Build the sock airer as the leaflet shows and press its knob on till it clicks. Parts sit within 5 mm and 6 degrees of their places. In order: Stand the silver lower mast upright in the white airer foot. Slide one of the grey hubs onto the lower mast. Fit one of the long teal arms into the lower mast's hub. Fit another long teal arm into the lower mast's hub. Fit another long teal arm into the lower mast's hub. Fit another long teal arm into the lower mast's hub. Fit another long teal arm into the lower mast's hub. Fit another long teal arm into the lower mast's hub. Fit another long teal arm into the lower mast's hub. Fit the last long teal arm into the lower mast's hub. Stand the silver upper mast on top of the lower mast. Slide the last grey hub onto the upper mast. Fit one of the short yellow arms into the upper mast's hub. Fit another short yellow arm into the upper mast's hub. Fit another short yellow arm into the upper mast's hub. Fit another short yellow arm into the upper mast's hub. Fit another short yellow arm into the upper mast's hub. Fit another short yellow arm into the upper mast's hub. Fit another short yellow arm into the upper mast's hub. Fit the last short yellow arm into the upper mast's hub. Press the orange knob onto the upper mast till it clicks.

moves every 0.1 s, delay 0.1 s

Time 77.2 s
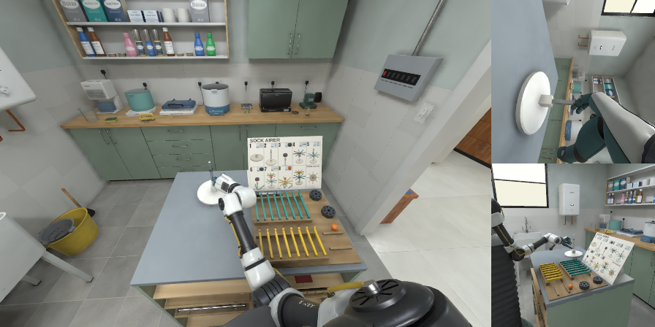C537 R480642397508556582407475526073t515503624i524591625m506591625r490540565l479539559e519634278

R560496508489525513500
R559497508490526513500
R560498509490527513500
R560499509491528512500
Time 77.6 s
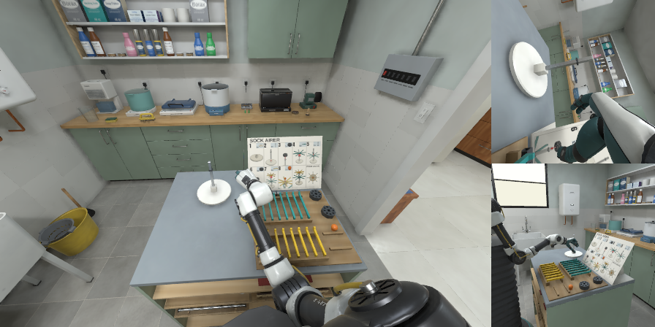C537 R506642399522572566429466561073t515503624i524591625m506591625r490540566l479539560e533635280

R560501508492529512500
R560501508492530513500
R559502507493530513500
R559502506493530512500
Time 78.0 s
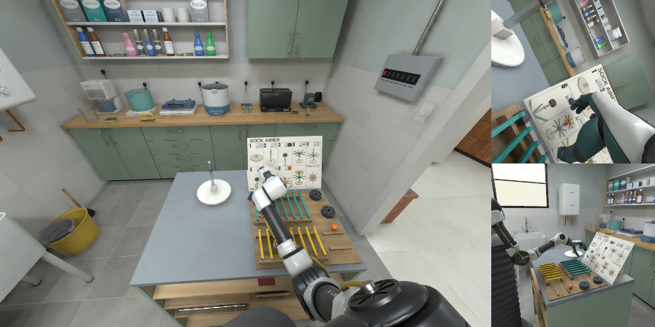C537 R535643402529586542473465590073t515503624i524591625m506591625r490540566l479539560e549631287

R559503505494530512500
R559502504494530512500
R558503503494531511500
R557503501495531511500
